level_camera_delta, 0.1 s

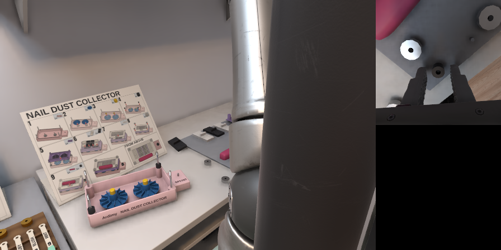R 180 460 742, 0 100 1, 100 0 1, 32. Base. Camera 492, -2 39 92, 100 5 0

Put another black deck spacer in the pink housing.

R500509500500500500500 B500500500
